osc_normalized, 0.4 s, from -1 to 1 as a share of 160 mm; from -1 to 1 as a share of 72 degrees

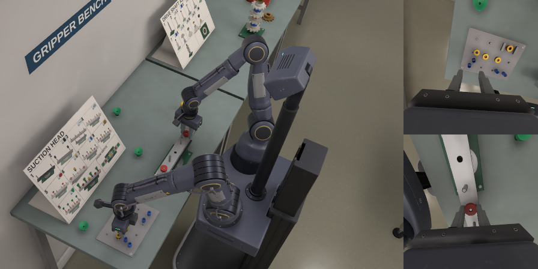R 349 -103 105, -1 0 -100, 99 -10 -1, 27. L 334 427 132, 0 0 -100, 18 -98 0, 37. Base. Camera -67 1016 1571, 19 -60 -77, -90 -43 12

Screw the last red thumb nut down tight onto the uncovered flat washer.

[-0.001, 0.000, -0.002, -0.005, -0.004, -0.656, 0.66, 0.000, 0.000, 0.000, 0.000, 0.000, 0.000, 0.32, 0.000, 0.000, 0.000]
